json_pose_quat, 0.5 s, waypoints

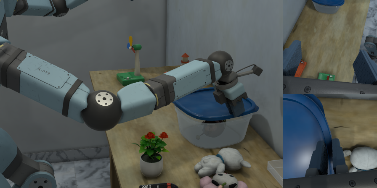R 827 -295 137, 40 9 -91, 23 -97 1, 13. L 655 285 397, 18 -76 -62, -98 -20 -4, 94. Camera 289 -1543 725, 18 91 -37, 98 -19 0
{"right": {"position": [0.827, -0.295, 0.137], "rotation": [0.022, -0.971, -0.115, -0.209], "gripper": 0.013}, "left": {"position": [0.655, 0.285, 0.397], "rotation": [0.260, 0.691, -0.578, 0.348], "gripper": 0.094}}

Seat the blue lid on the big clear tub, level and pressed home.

{"right": {"position": [0.825, -0.295, 0.121], "rotation": [0.025, -0.973, -0.106, -0.206], "gripper": 0.000}}
